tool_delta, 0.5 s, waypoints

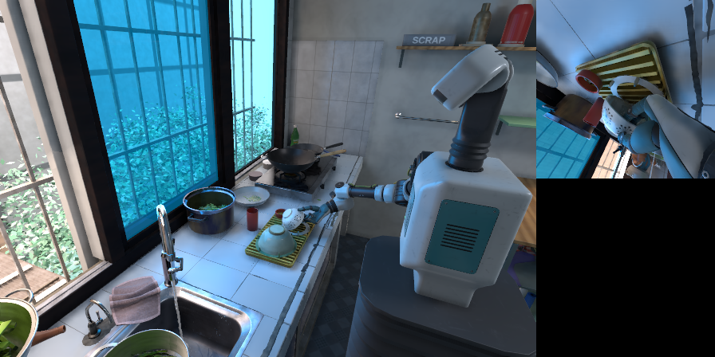R 162 705 1196, -97 -23 -7, -23 97 -6, 0, tips 14 39 124, 24 54 125, 6 55 126, -10 43 56, -22 42 51. Base. Camera 819, 1 41 91, 100 -2 0

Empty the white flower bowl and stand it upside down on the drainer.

R501508491477496496516t501491500i501509500m500508500r500499503l500499502 B500500500
